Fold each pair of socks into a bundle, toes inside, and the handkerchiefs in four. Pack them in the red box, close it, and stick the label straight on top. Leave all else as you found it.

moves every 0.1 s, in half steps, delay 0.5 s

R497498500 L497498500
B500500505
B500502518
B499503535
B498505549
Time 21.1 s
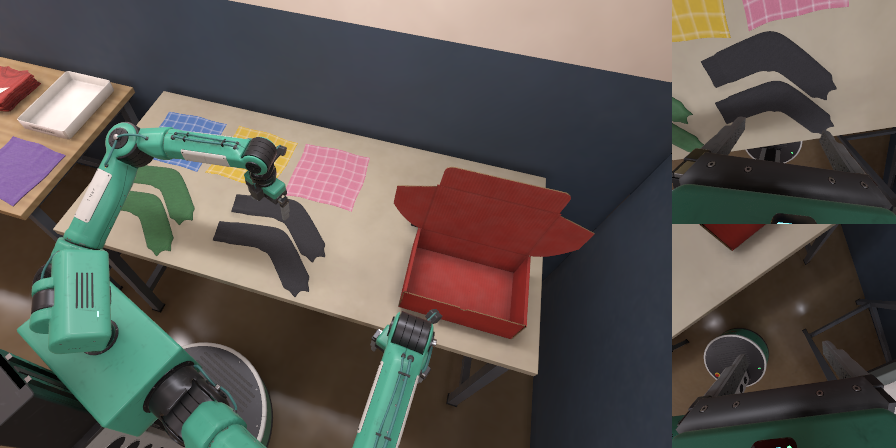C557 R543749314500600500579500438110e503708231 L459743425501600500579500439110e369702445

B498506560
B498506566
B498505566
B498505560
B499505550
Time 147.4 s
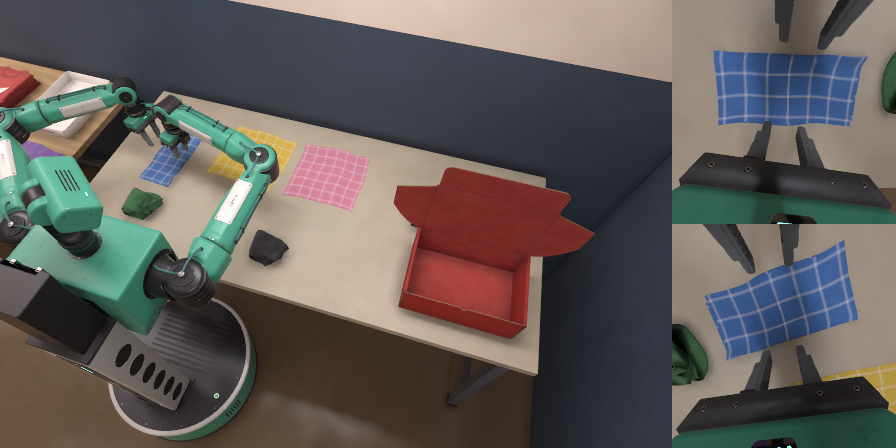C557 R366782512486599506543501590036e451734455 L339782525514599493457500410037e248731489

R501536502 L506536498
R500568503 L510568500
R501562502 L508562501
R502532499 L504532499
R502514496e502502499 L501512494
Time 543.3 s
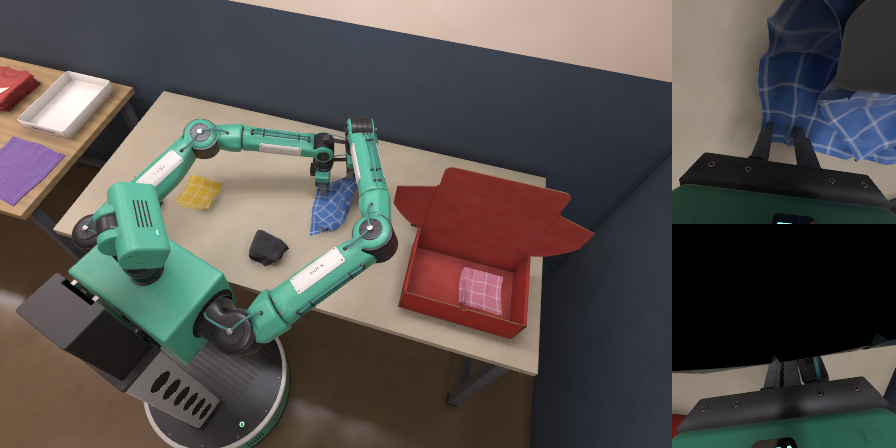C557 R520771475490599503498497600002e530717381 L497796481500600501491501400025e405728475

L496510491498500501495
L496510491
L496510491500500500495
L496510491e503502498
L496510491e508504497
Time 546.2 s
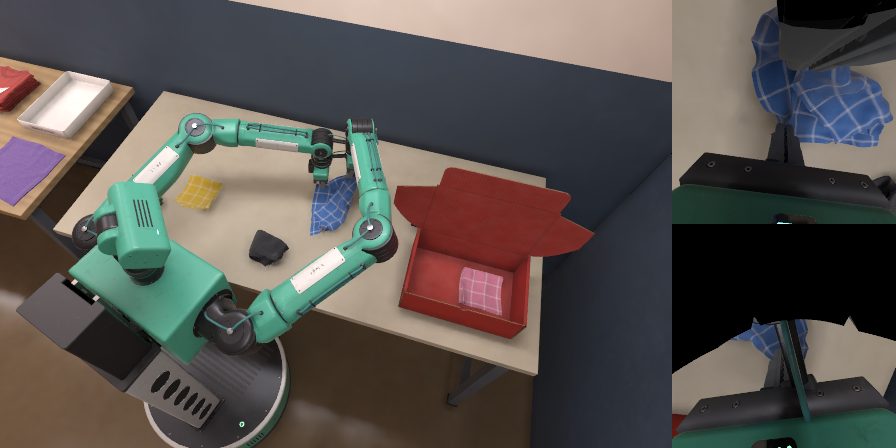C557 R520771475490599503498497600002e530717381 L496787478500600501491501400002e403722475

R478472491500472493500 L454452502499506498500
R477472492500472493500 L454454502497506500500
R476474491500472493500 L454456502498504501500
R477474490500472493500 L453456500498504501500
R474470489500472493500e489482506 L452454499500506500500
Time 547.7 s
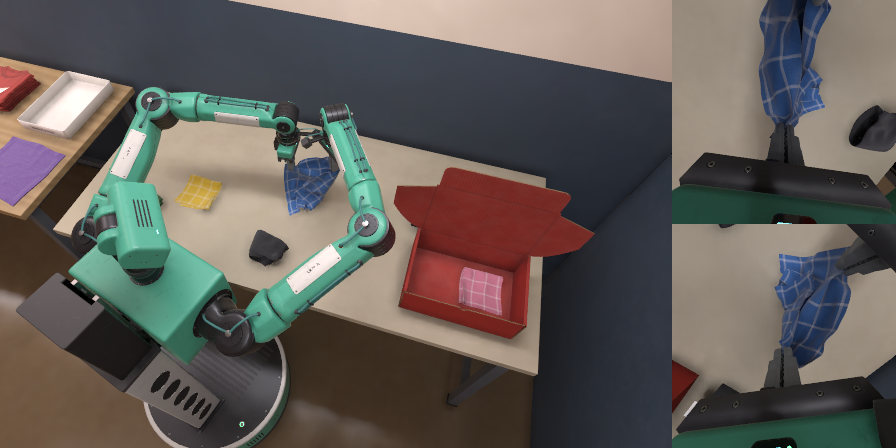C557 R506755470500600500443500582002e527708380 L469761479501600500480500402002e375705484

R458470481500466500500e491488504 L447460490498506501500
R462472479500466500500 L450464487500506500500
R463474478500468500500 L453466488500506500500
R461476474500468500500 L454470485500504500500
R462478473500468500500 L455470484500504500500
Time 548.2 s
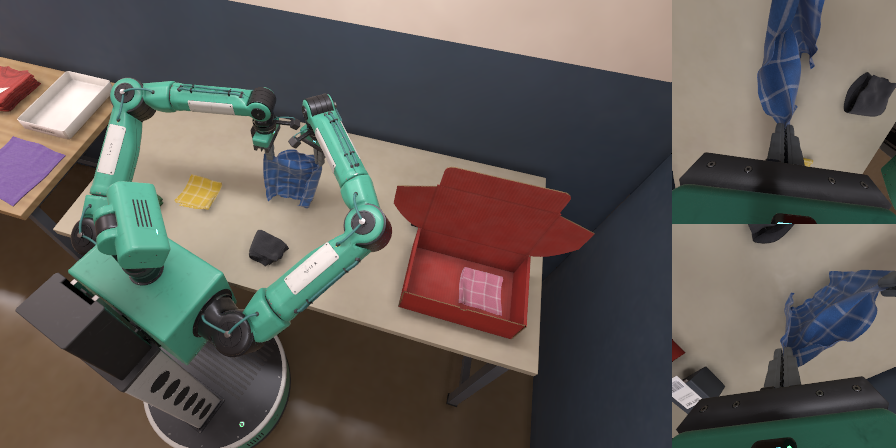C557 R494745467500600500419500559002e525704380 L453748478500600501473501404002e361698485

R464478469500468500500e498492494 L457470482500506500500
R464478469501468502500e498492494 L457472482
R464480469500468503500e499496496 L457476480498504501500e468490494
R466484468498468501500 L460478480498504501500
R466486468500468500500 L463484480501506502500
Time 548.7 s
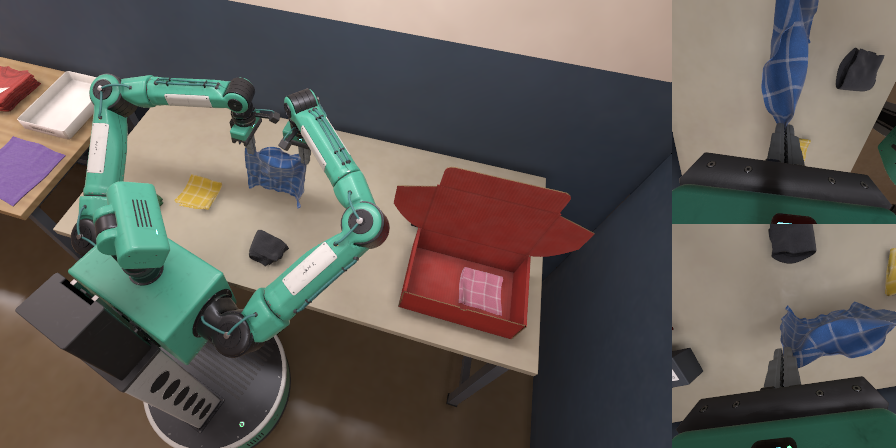C557 R484738462500600500405500531002e523701380 L440739475500600500468500405002e348695485

R468490467500468500500 L466486481500506500500
R469492466500470500500 L467490482500504500500
R470494467500474500500e500498497 L470492483500504500500
R472494469500474500500e500496497 L471492482500504500500
R473494468500474500500e502500499 L471494482498504501500
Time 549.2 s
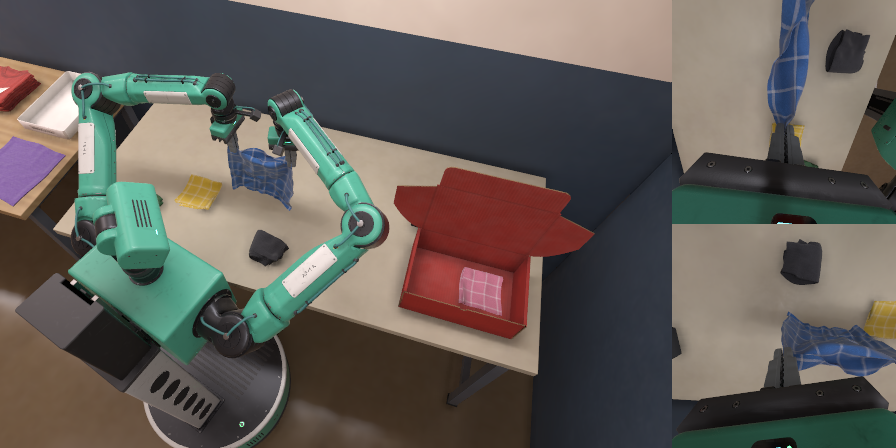C557 R474733454500600500400500501002e523699378 L429732470500600500464500407002e338693483

R473496468500474500500e502504499 L474496482498506501500
R477498470498476501500e502504499 L478498484
R486498481498486501500 L487496490
L495498494
hold
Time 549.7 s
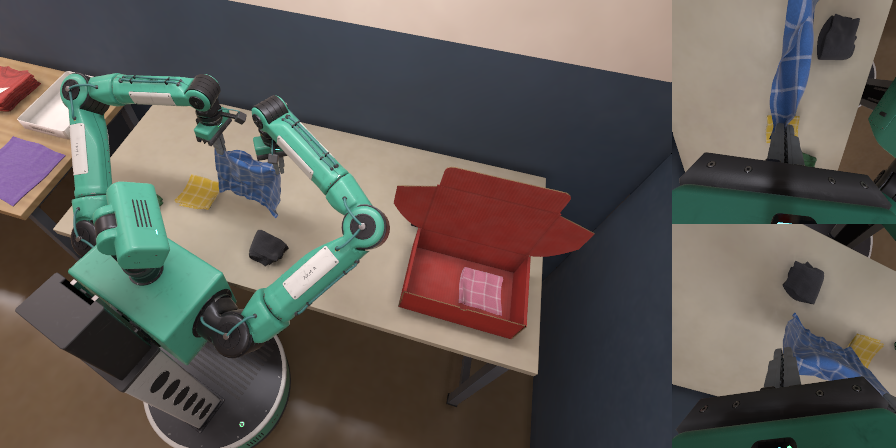C557 R466731446500600500404500474002e524698377 L420730465501600500460501408002e331693482

R500500497500500500500 L499500498500502500500
L499498498
hold
hold
hold
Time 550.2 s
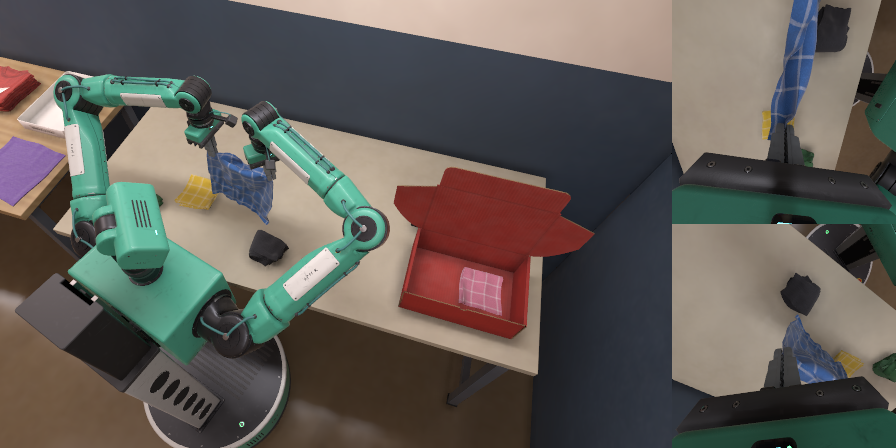C557 R461730441500600500409500458002e524698376 L415729462500600500458500409002e327693482

R499498498 L500498497
L502498496
hold
hold
L500498497
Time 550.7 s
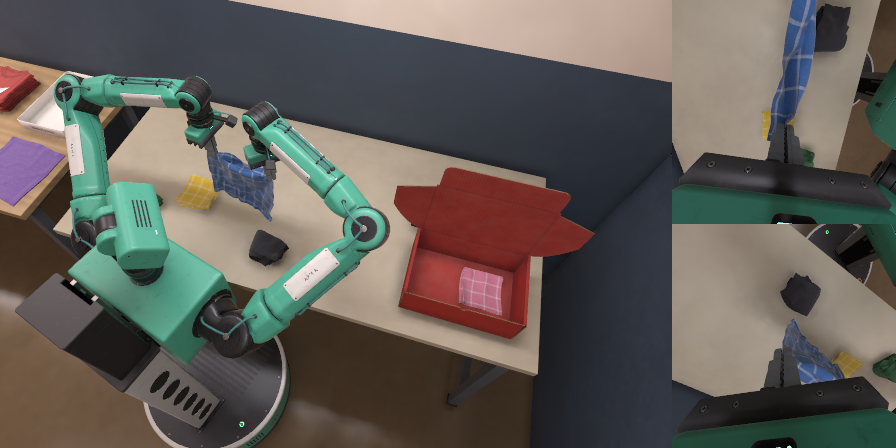C557 R461731440500600500409500458002e524698376 L415729463500600500457500410002e327694482

hold
hold
hold
hold
hold
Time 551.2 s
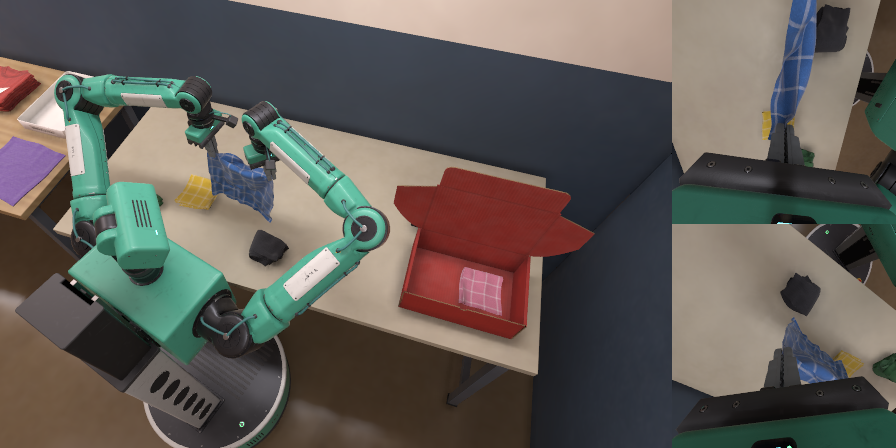C557 R461731441500600500409500458002e524698376 L416729462500600500457500410002e327693482

hold
hold
R499508486500498500500 L490506490
R496516475500496500500 L483516480
R498522477502494499500 L484522482
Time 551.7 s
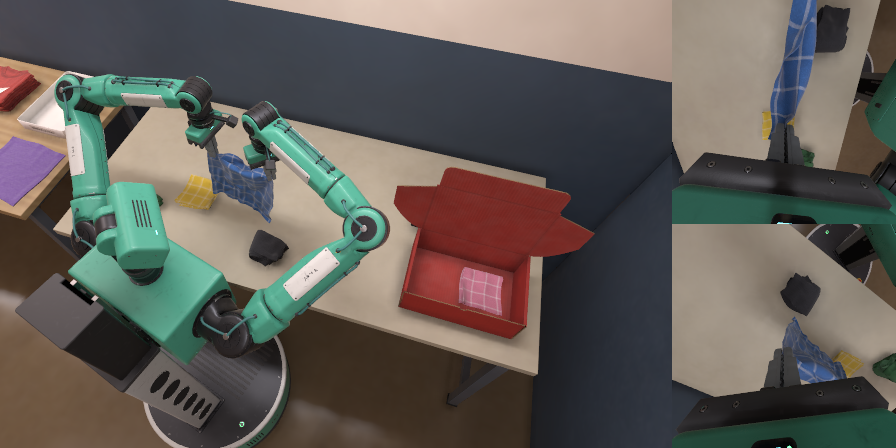C557 R461731441500600500409500458002e524698376 L416729462500600500457500410002e328693482

R500524487 L491524492e491506502
R506528501 L499528506
R511530514498502501500 L506530515
R512534526498504501500e504516512 L511532524
R513534530500506500500 L514532529
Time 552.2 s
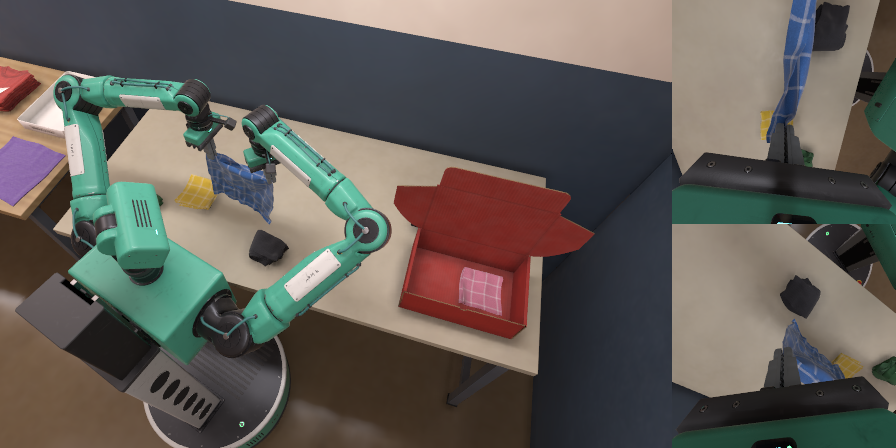C557 R461732438500600500410500457002e525699375 L414731461500600500457500410002e326694482

R513530530502506499500 L513532530
R513528528503506500500 L513530528
R512526526501506502500 L514526525
R514526525500506500500 L514526525
R512526526500504500500 L512526526
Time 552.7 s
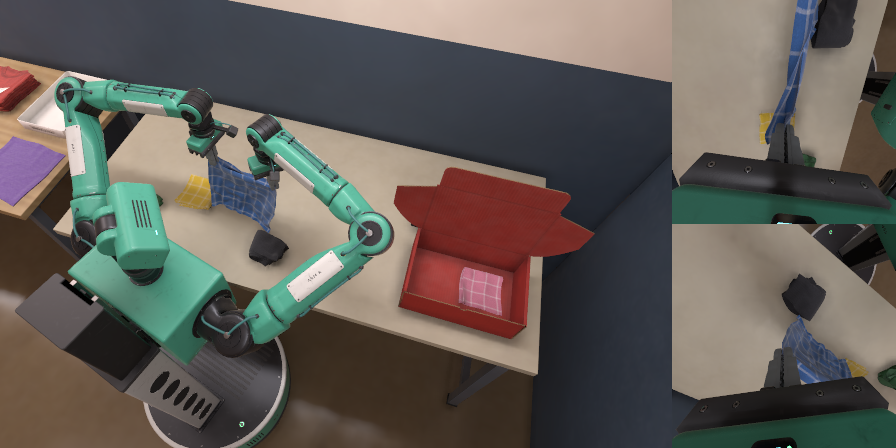C557 R463741440500600499410500457002e527704376 L415739463500600499457499410002e325697484

R512526526500504500500e497512512 L513526528
R512528526502506499500 L512526526e512512506
R512528526502506499500 L512528526e512510506
R513528528498508501500 L513528528500500500500
R514528529497510502500 L514530529497500502500
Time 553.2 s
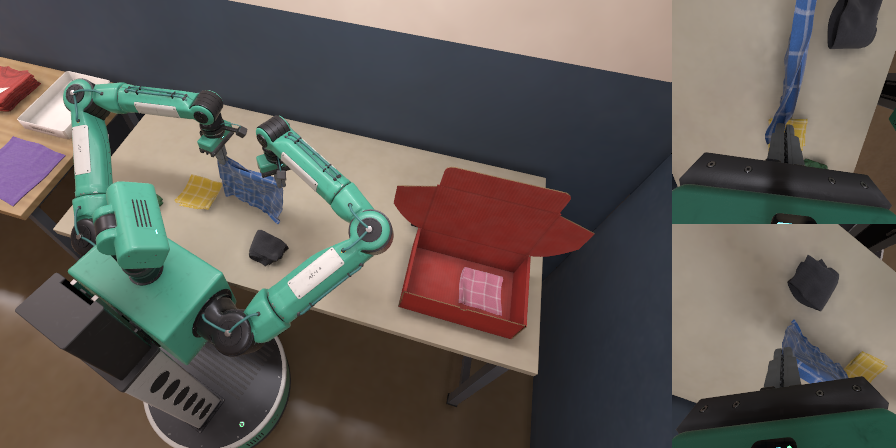C557 R466749448500600500407500462002e527708380 L418748471500600499457499410002e328702487

R514532529494510502500 L514532529494500502500
R514532529494508502500 L514532529496500501500
R513532530496508501500 L514532529497500502500
R514532529496510501500 L513530528497500502500
R514532529497510502500e490516523 L515530526496500501500
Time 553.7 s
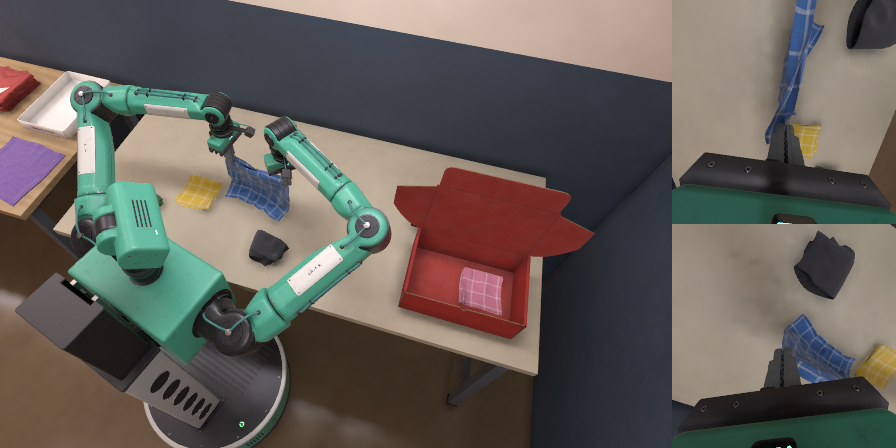C557 R470757456500600499406499467002e527712383 L422755479500600499457499410002e330706489

R513530528497508502500 L514532529494500502500
R513530528494510502500 L514530529492500503500
R513532528491512502500 L513530528492500503500
R513530528491512502500 L514530525494500505500e526516505
R512528526491510502500 L514530525494500505500e528514504
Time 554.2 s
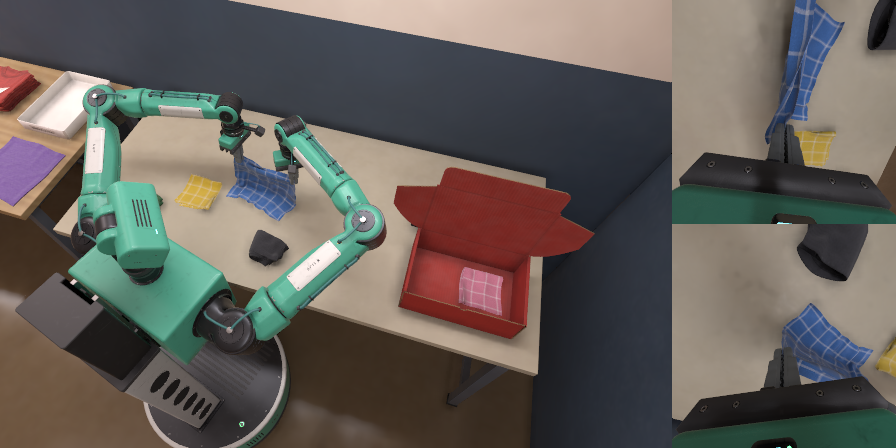C557 R474766465498600494403496476002e525718389 L426765488497600495457494410002e335712492

R514528525491512502500 L514528525492500503500
R512530526491512502500 L512528526492500503500
R513530528492512503500 L513528528492500503500
R512528526492510503500 L512528526492500503500
R514528525493512500500 L514528525494500505500
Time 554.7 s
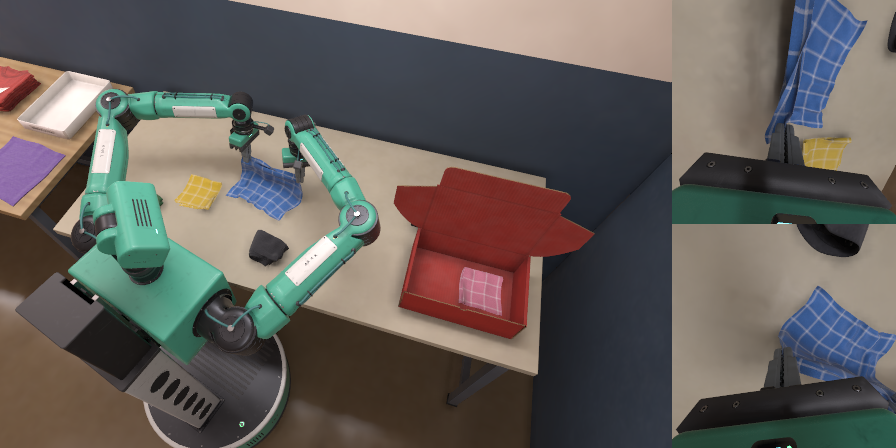C557 R478775473495599488401493486002e521723396 L430774496494599488458486410002e341717494

R512528526492512499500e468518531 L514528525495500504500
R512528526492512499500e465520534 L514528525494500502500
R512528526493512500500e465524534 L512528526494500502500
R512528526493512500500 L512526526492500503500
R511524522493510500500 L511524522495500504500
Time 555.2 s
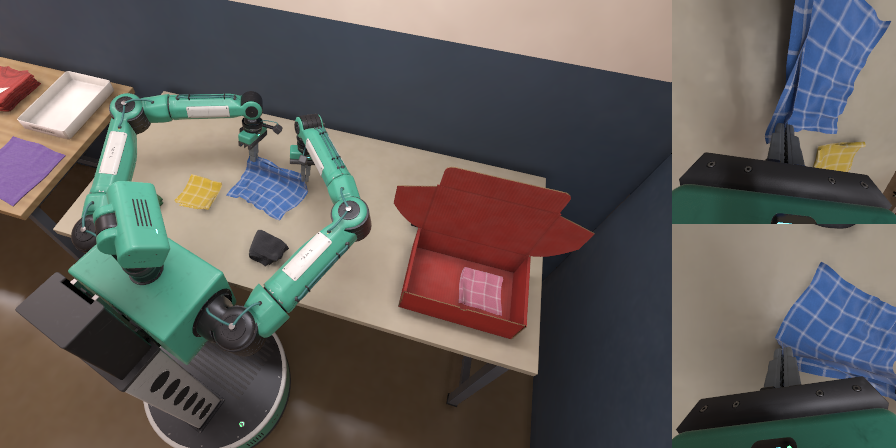C557 R482783481490597480401489497002e516729403 L434782504491597480458478412002e348723496

R508516511 L507514512498500501500
hold
R499496496502502499500
hold
hold
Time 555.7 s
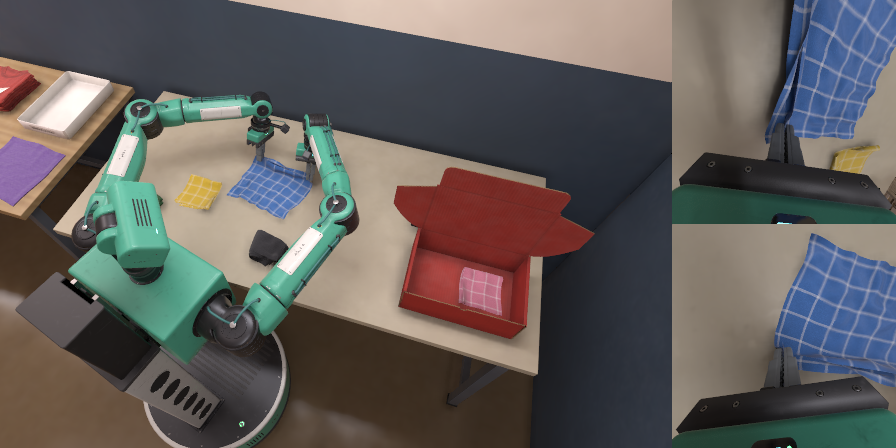C557 R485791488487596473401489509002e508734411 L437790511488596473459470414002e356729496

hold
R499498498500500500506 L500498497500500500510
L500498497500500500507
R500498497
hold
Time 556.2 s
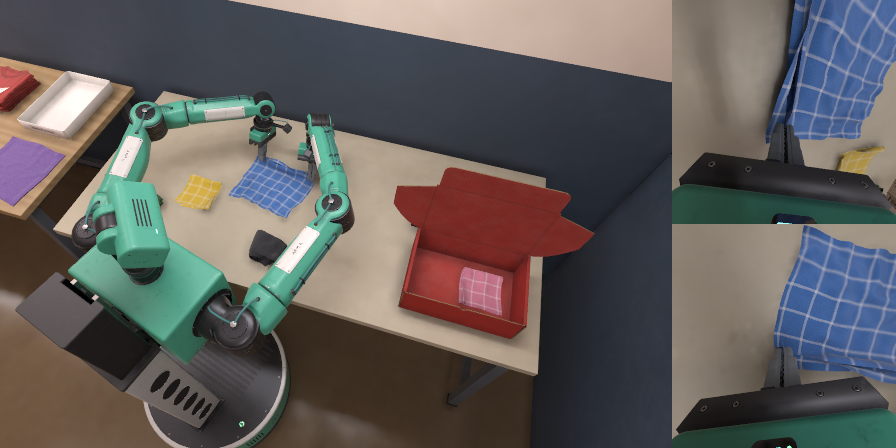C557 R486793490487595472401490513002e506736413 L438792513487595472459470414002e358730496

R500498497500500500508 L499496498500500500506
L500496500
R500498500
hold
R500496497500500500507 L500498497500500500508
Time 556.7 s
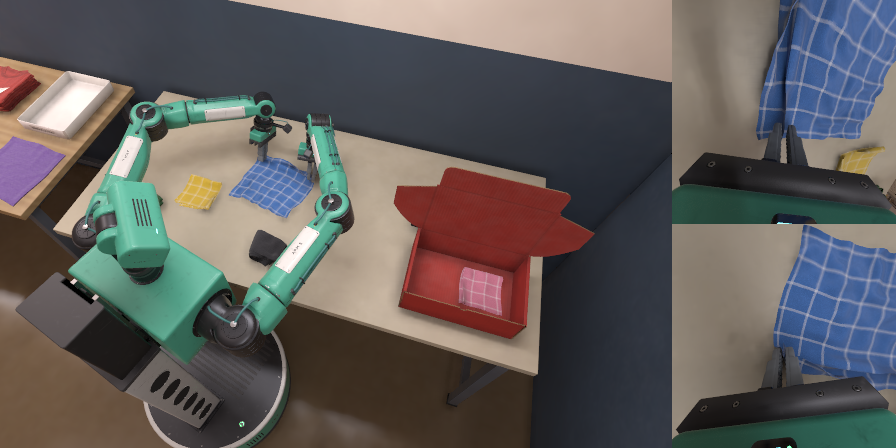C557 R486793490487595472401490513006e506736413 L438792513487595472459469414008e358731496

R500496497 L500496497
R504496502502502499500 L502494503
R511496512504508495500 L506494515504500499500
R521494522504514492500 L513494528506500498500e525496494
R531494532504516492500 L519494536508500497500
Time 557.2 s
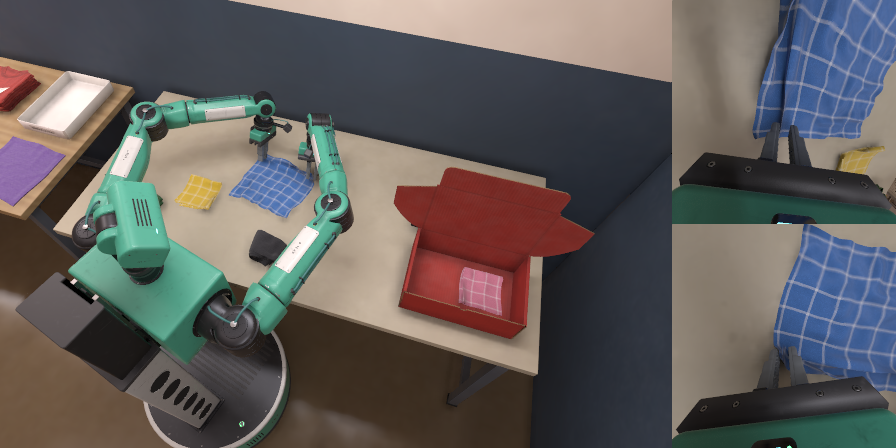C557 R486793491487595472401490513014e505736413 L438792514487595472459469414014e358731496

R532494529504512495500 L518494534
R515496514503506498500 L510496517
R503498500 L502498503502500499500
hold
L498496497
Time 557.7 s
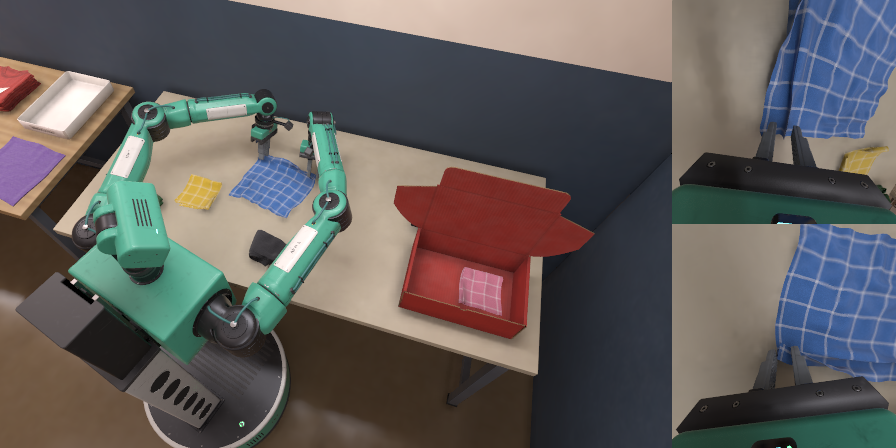C557 R489792493488596474402493518021e503736414 L440791517488596474459471413022e361730495

hold
R499496496500502500507 L499496498500500500506
R498472494502514496500e502482496 L499474496504500499500
R497446490504528492505e513462488 L498446491508500497506
R495432486506534488500 L495432486511500494500
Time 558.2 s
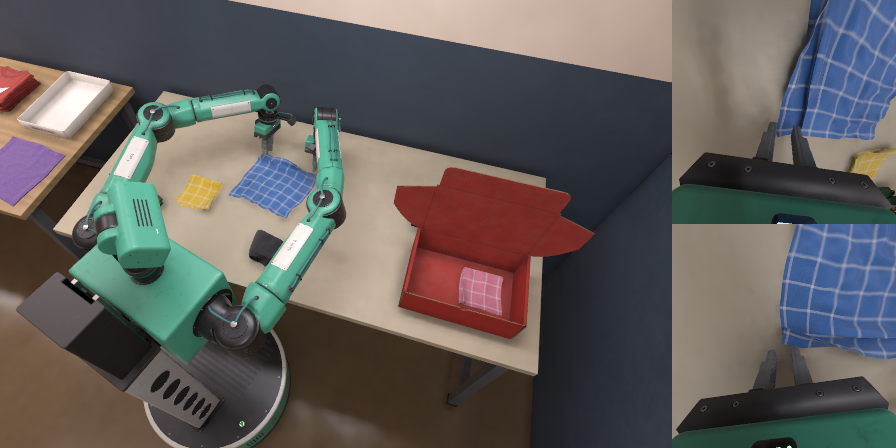C557 R493792498489597477403495523021e500737417 L442790522489597476459474413022e364730495

R495438484506536488506 L493438488511500494506
R495450486506536488500 L493450488509500496500
R495462486506536491500 L494462485508500497500e486472495
R492470483504536492500 L494472482508500497500e488478497
R489476478504536495503 L492478479506500498503
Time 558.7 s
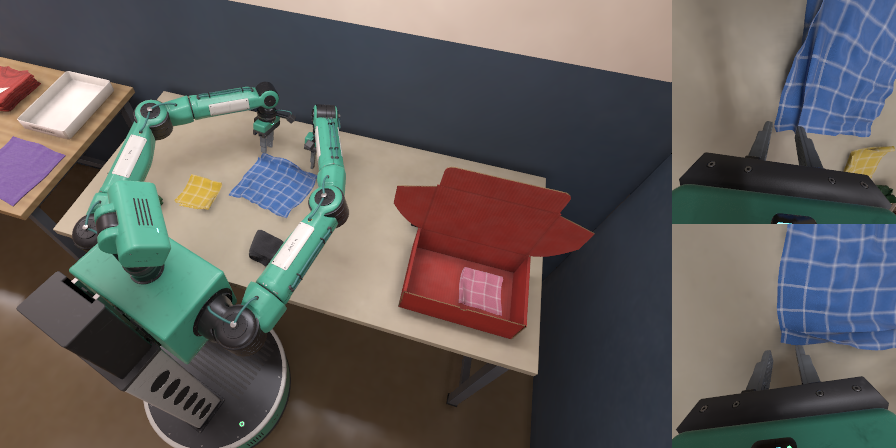C557 R493786497490597479406497534033e502732415 L442785521490597479458477412034e362727495

R486482475502534496500 L488482474504500499500
R484486472502534496500e517482480 L488484471503500498500
R483486470502534496500e516480478 L487486470503500498500
R480484470502534496500e514482479 L485486466504500499500
R479486468502534496500e514484479 L484486465504500499500
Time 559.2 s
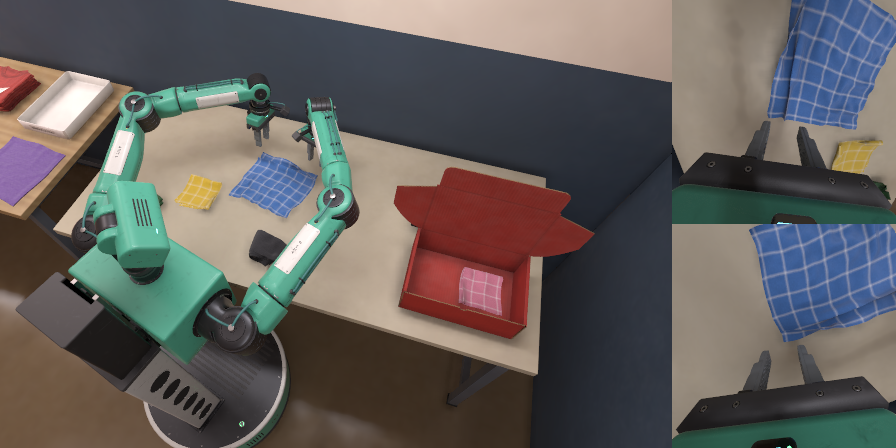C557 R491774494494599488423503563039e508722408 L440773518494599488458487410040e355718494

R479486466502534496504e516486478 L484488465503500498503
R479490466502534496500e513484480 L484488465503500498500
R479490468503534498500e512482479 L485490466503500498505
R480490467502534496500 L486490465503500498500
R482492469502534496500 L486492465504500499500
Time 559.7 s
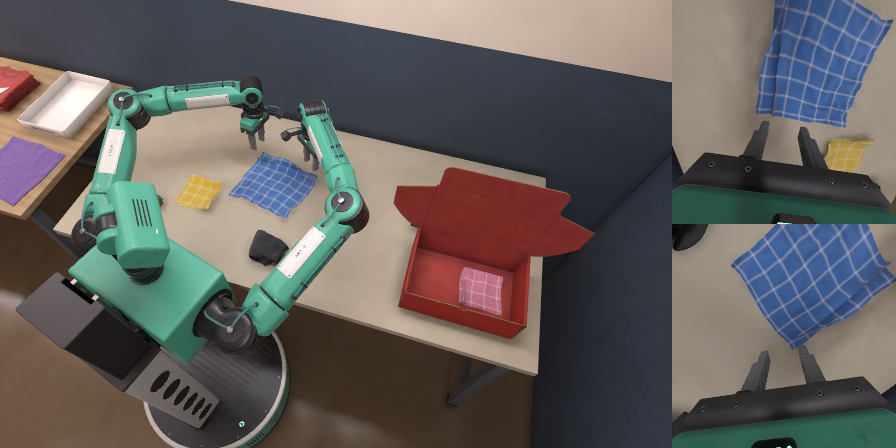C557 R486770487495600492447504585042e514717401 L437769511496600492458491410043e349715493

R484494472502534496500 L487494470504500499500
R485496474502534496503 L487496472503500498500
R488496477502534496500e500482487 L489496476503500498500
R489496478502534496500 L490496480504500499503
R491498482502532499500 L491500482e495492496
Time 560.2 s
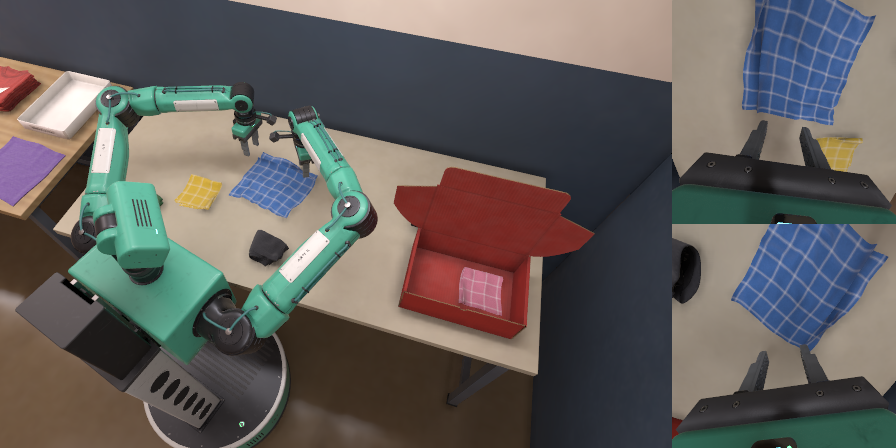C557 R481768478497600497477503597046e518711394 L433766502498600496457495410048e342713493

R492504483500530500500 L492504483
R495510486500528500500 L495508486
R493514488500526500500 L495514486
R494516489500526500500 L496518488
R497518490500526500500e498498501 L496518491
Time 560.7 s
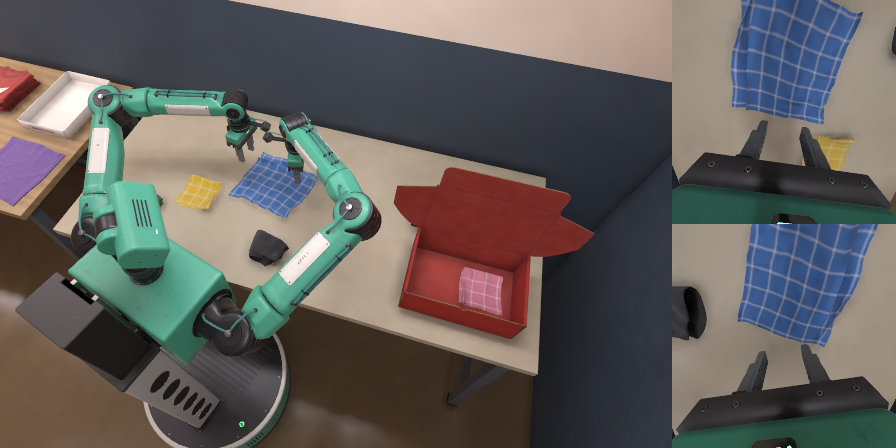C557 R477767472500600500510500600049e519706389 L430766495500600500458500409051e337712492

R498512491500518500500 L497512492
hold
L499498498
hold
hold
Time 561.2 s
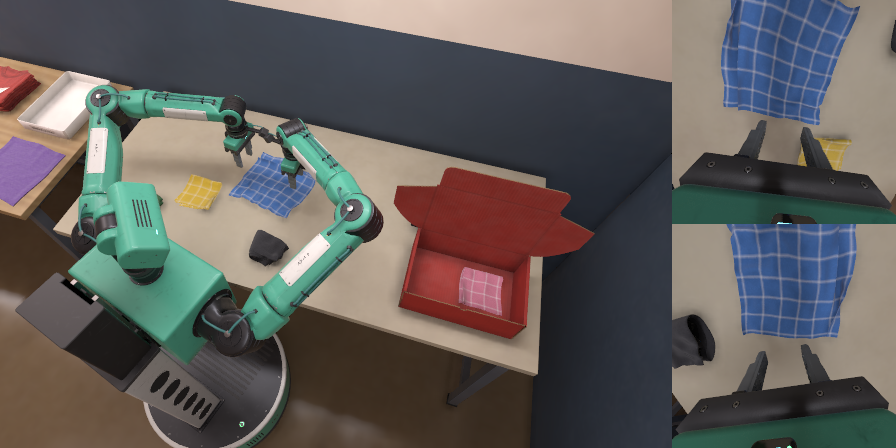C557 R475770469500600500535500594049e520705388 L429769492500600500457500409051e336712492

hold
R505538514500504500500 L506536515
R510574527500508500500 L511574532502498499497
R513586530500510500500e495546534 L512586536500496500500e518538514
R508572524500510500500e493536528 L510572530502496499500e516530511
R505554514500508500500e494530522 L506554518e513528508
R503544508500508500500 L504544509502498499500e512522506
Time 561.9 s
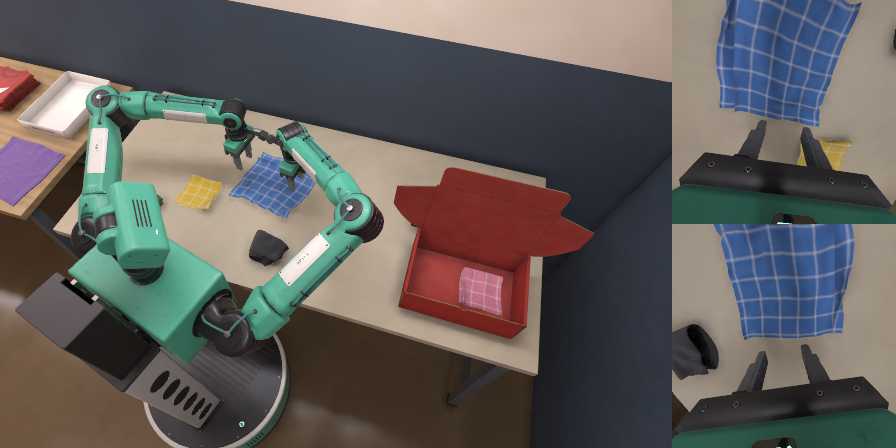C557 R475772468500600500543500590049e520704387 L428771491500600500457500410051e336713492

R502534503 L502534503e511516504
R502526499 L500524500e505514504
R500516497 L499516498
R500512497500500500497 L499510498
hold
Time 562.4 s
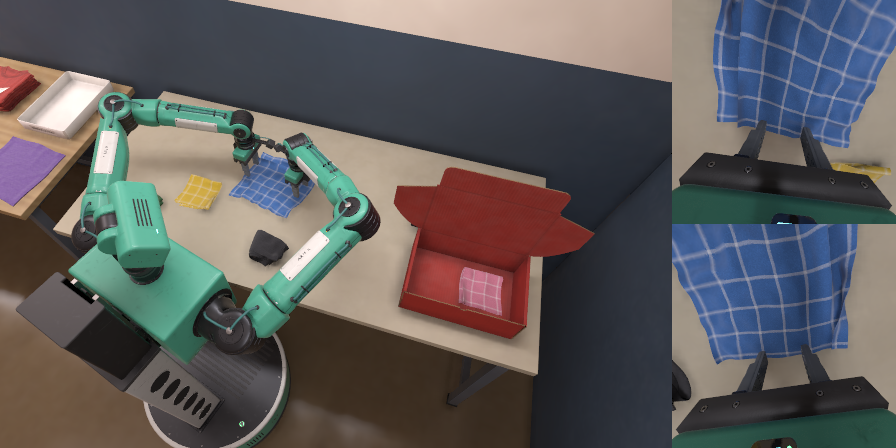C557 R478791475500600499550501587049e519714394 L431790499500600500460500409048e339721495

R500512497
hold
hold
hold
hold
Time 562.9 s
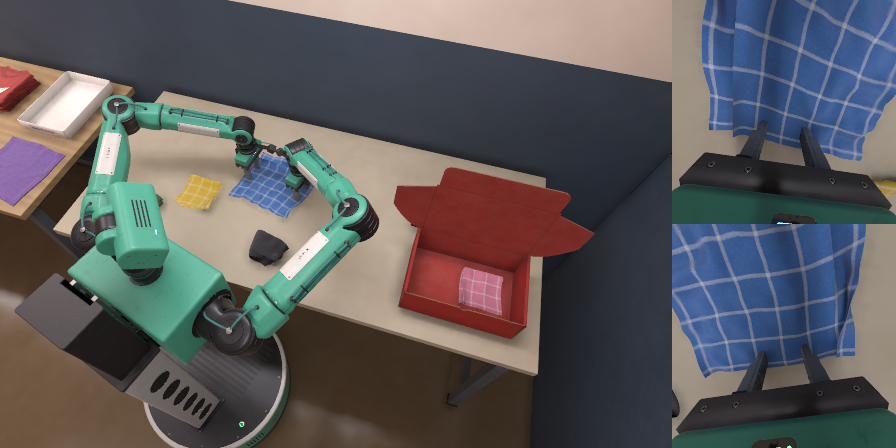C557 R478796476501600501552499586046e519717396 L431796500500600501460501408048e340724496

hold
R500512497498500501496 L500508497498500501495
R498512494 L499508496
R497512492498500501490 L497508492500500500494
R496512491 L496508491
R496512491498500501494 L496508491498500501494
R496512488 L496508491
R496512488498500501495 L496508491498500501494
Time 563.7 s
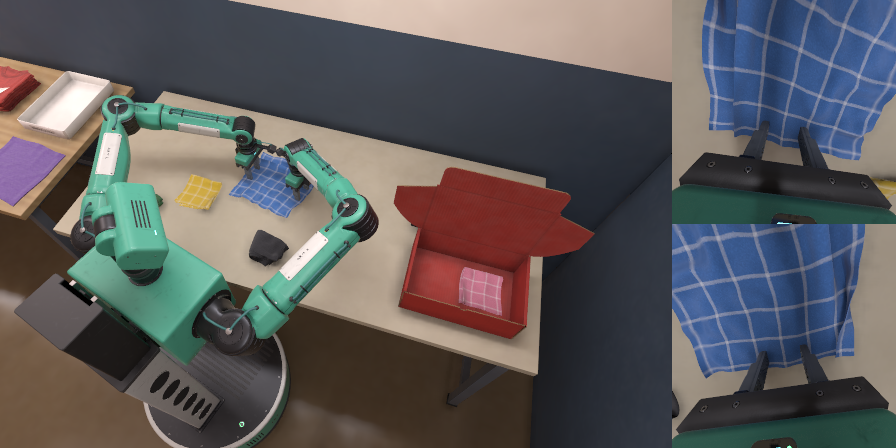C557 R478796476501600501552499585043e519717396 L431796500500600501460501408043e340724496

R496514488 L496508491
R496514491498500501494 L496510491500500500494
R496514491 L496510491
R497514490498500501494 L496510491498500501495
R496514488 L496510491
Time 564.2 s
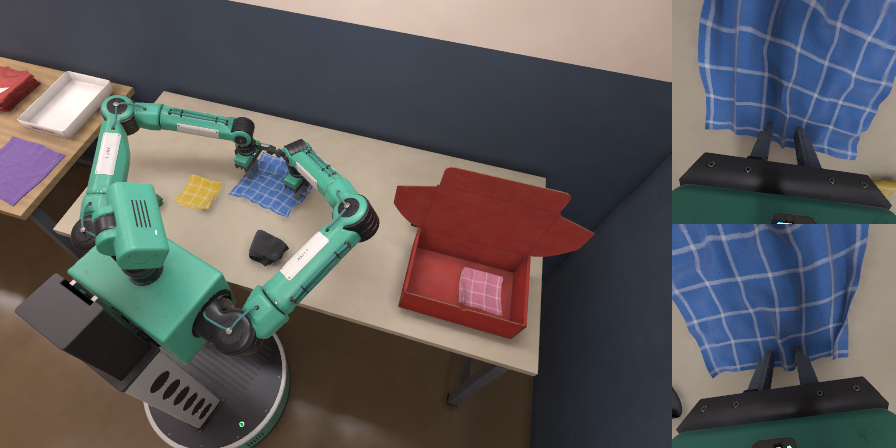C557 R477796475501600501552499585025e519716395 L431796499500600501460501408025e339724496

R496514488498500501495 L496510491498500501495
R494514489 L494510489
R496514491498500501495 L494510489498500501495
R494514489498500501495 L496510491
R497514490 L497510492
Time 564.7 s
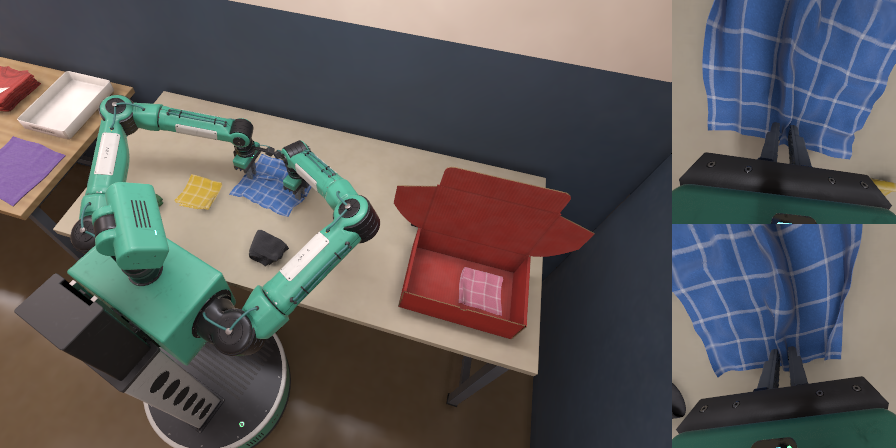C557 R477796473501600501552499585013e520716395 L430796497500600501461501408014e339724496

R498514491 L497510492
hold
R498514494
hold
hold
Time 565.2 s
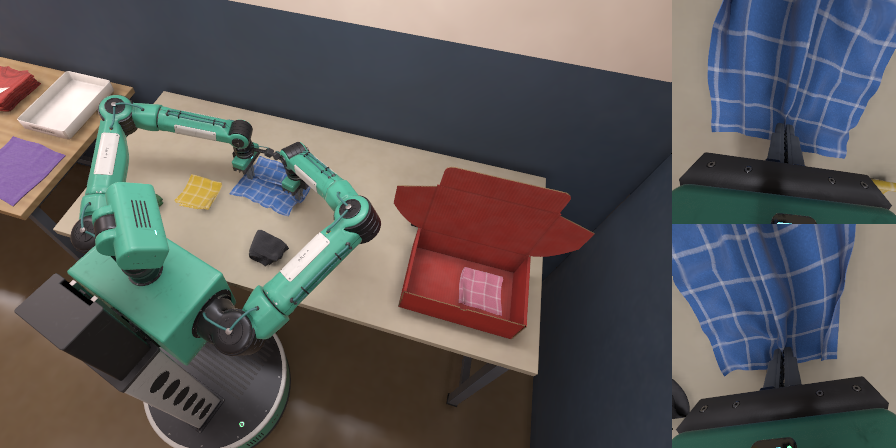C557 R476796472501600501552499585003e520716394 L429796496500600501461501408002e338724496

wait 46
R499508496498494501500 L498504497498504501500
R499500496498490501500 L498496497498508501500
R499492496498490501500 L498488497497508500500
R499482496501490502500 L499478496499508498500
R499472496 L498472497
R499468496500498500500e496484498 L499468498
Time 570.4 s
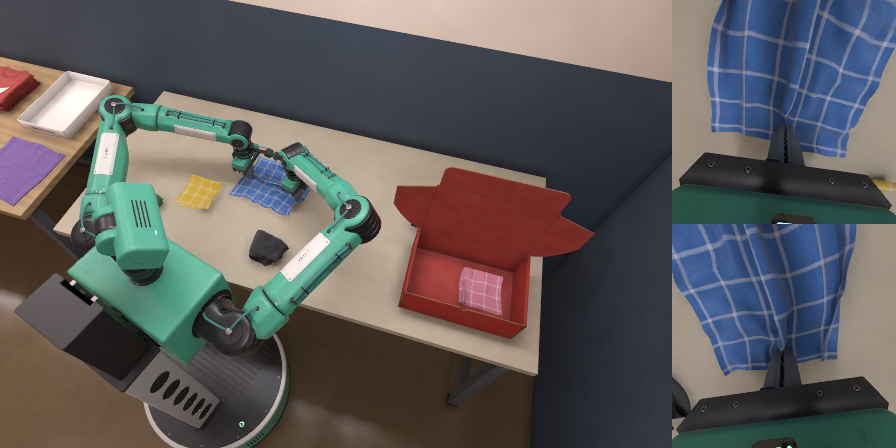C557 R475796471501600501552499586003e520716394 L429796495500600501460501408002e338724496

R500466497e493480498 L499464498
R500464497 L499464498
R500476497 L499478498
R500492497
hold
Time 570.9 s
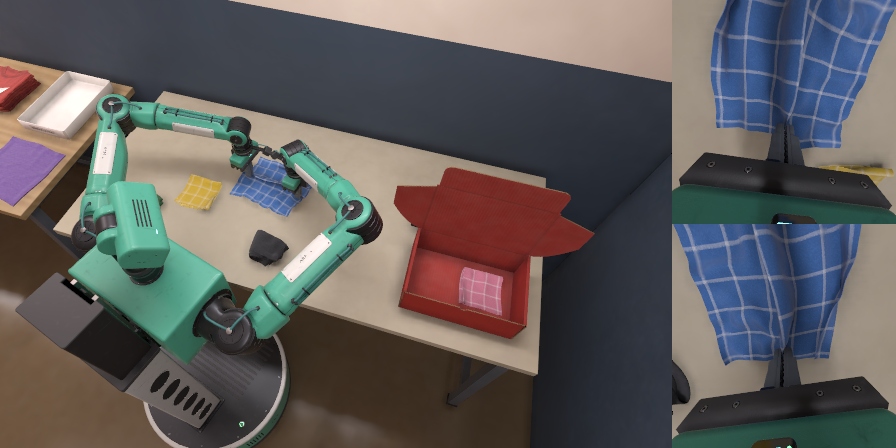C557 R475792471500600500545500589002e521715393 L429791495501600500455500411002e337723495

hold
L500498497
hold
R500484497 L499484498e508488497
R500460497 L498460497
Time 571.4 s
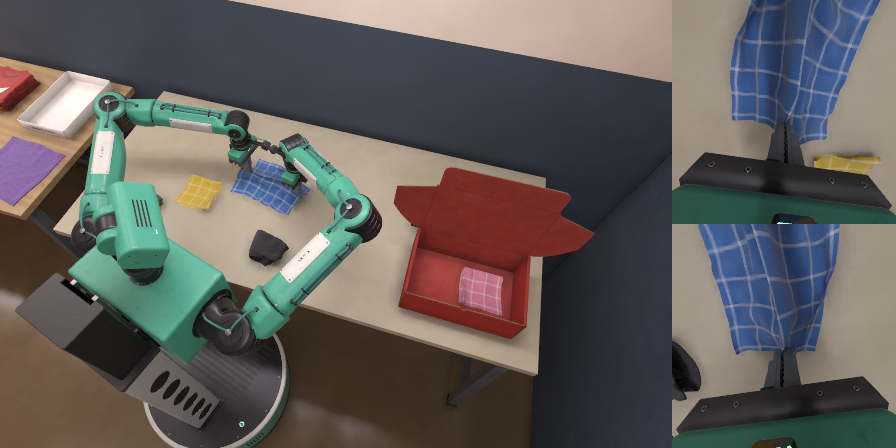C557 R475787471500600500545500589002e520711392 L429786495501600500455500411002e336720495

R500444493 L498442494
R498442491 L497442492
R498446487500498500500e496476488 L496448488
R498448487e496476488 L494450485500498503500
R496452481500496500500e500482487 L493452478500496503500
R495456476500496500500e501482484 L491454472500496500500
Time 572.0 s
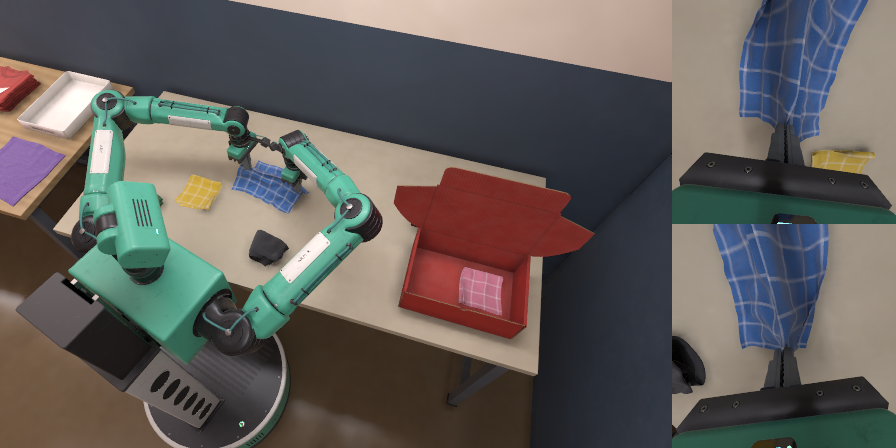C557 R476781471500600500545500589002e520710391 L429780495501600500455500411002e336718494

R495462474500496500500 L489460466500496500500
R491466472500494500500 L487468462500496500500
R490476470500494500500 L486476458500494500500e494482492
R490484467500496500500 L485484456500494500500e492484493
R490490463500496500500 L484488455500494500500e494488495
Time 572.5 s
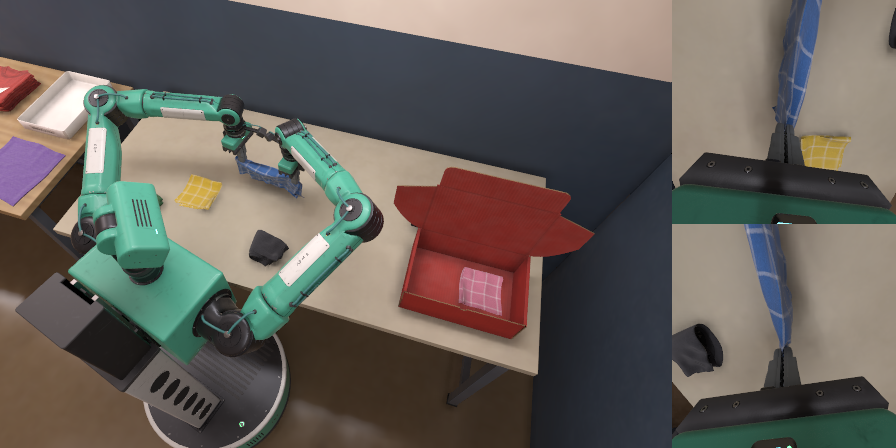C557 R475768467500600500543500590002e520703387 L427766491500600500457500410002e335712492

R488492457500494500500 L482490449500494500500e491490494
R485492454500494500500 L479492446500494500500e492490493
R484492452500494500500 L478492444498496501500
R484494455499494498500 L480494447498496501500
R486496458497494500500 L483496450501494502500
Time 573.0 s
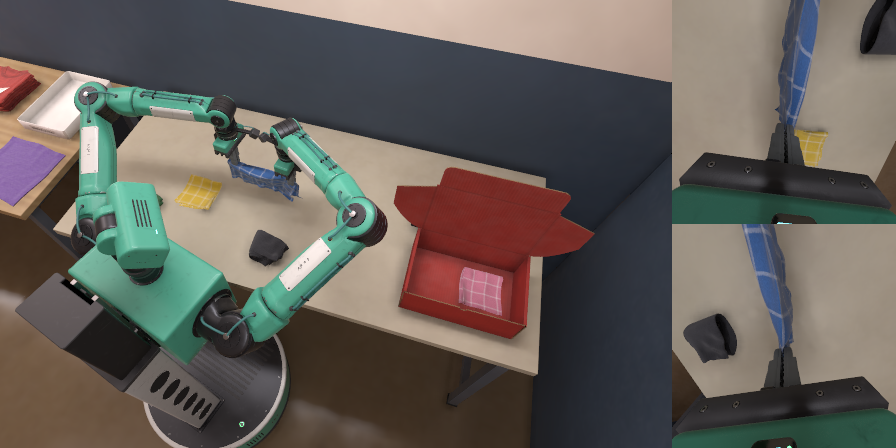C557 R472761459500600500539500592002e521699381 L424760480500600500461500408002e331707490

R488500461498494501500e507496482 L484500452501494502500
R491504464 L485504454498496501500
R490510467500496500500 L487510460498496501500
R490516470500496500500 L488516464500496500500e502494499
R493516478500496500500 L490516473500496500500
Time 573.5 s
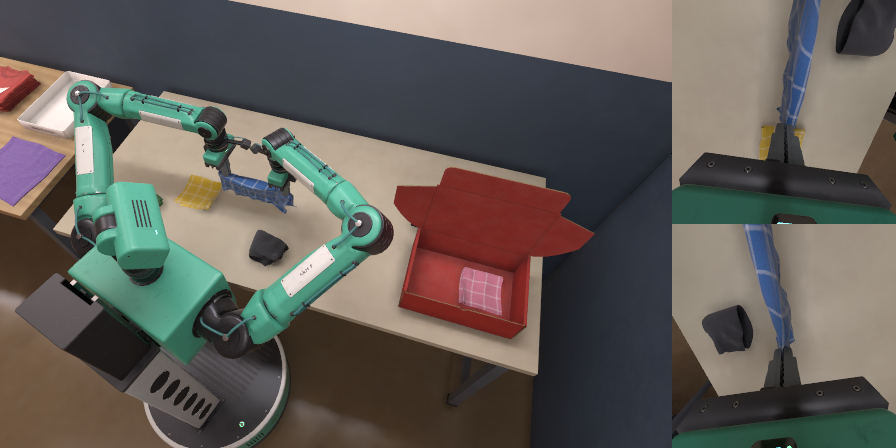C557 R468760448501600500534499594002e524697374 L419758466500600500466500406002e328704488

L494506485
hold
hold
hold
hold
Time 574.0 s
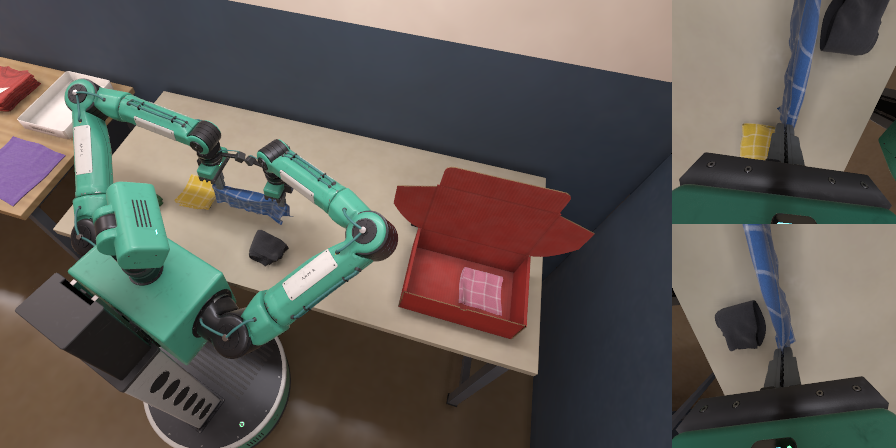C557 R466762439500600500530500595002e526697370 L415761456500600500470500405002e328702487

hold
hold
hold
hold
hold
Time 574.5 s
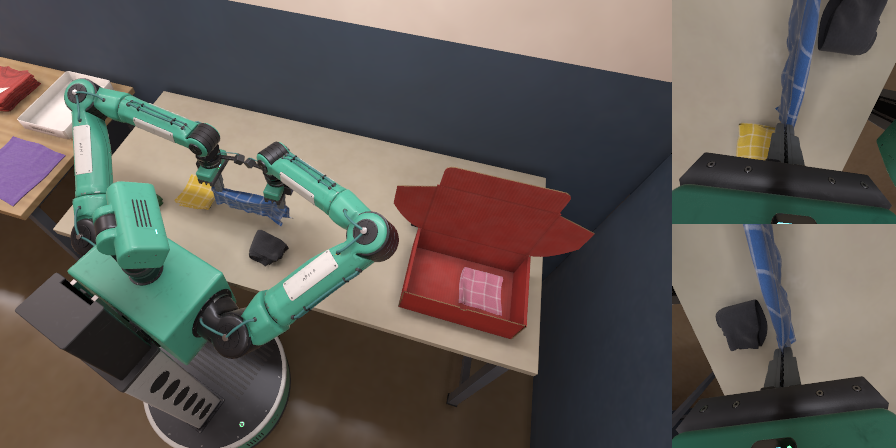C557 R466763439500600500530500596002e527697370 L415761455500600500471500404002e328701487

hold
hold
hold
hold
hold
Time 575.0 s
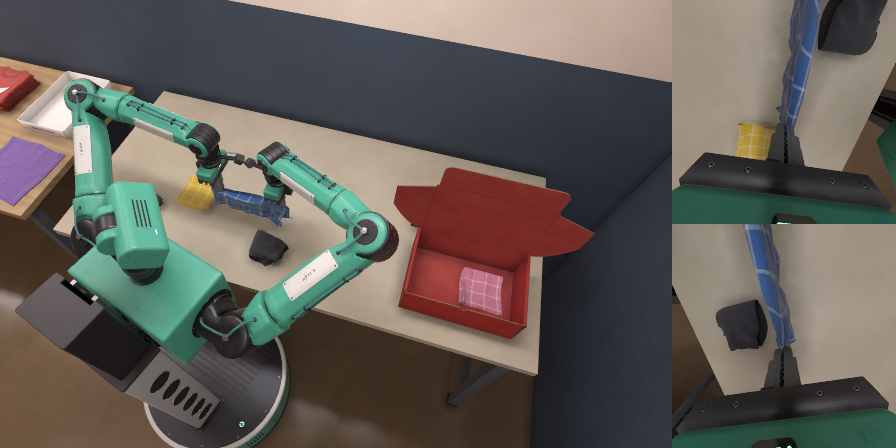C557 R466763439500600500530500596002e527697370 L415761455500600500471500404002e328702487

hold
hold
hold
hold
hold
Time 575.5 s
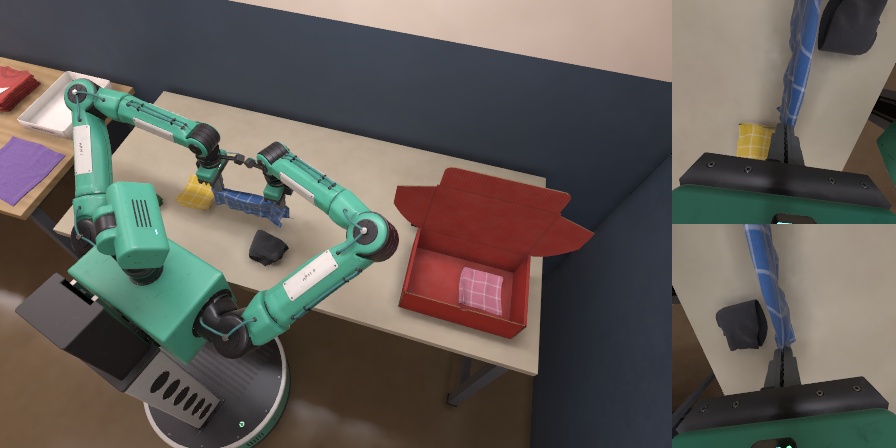C557 R466763439500600500530500596002e527697370 L415761455500600500471500404002e328702487

R500510500 L500512500
R500522503 L502524503
R502528506 L503526508
R503524510 L503522510
R505518516498500501500 L504518515497500500500
R507516522494500502500 L506516521494500502500
R509514528492500503500e492512526 L509516528492500503500
